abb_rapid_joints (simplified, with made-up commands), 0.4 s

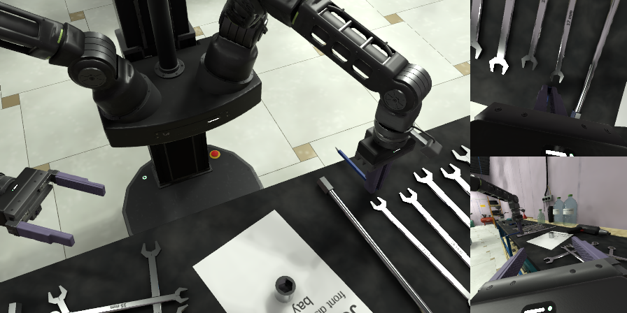R joints 105 25 67 116 53 67 39, 478 -297 113, 59 80 -7, 80 -57 17, 110. L joints -40 48 -72 80 30 71 160, 588 278 26, 7 -1 -100, 13 -99 2, 9. Torso joints 542. Camera 959 -182 796, -57 22 -79, 38 93 -2
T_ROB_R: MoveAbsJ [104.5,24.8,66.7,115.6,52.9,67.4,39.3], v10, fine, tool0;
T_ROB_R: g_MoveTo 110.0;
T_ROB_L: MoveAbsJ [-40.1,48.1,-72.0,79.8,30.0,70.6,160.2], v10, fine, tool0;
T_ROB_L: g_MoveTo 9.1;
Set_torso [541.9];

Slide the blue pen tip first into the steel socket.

T_ROB_L: MoveAbsJ [-42.2,38.1,-69.6,82.3,33.0,68.0,151.3], v150, fine, tool0;
T_ROB_L: g_MoveTo 7.4;
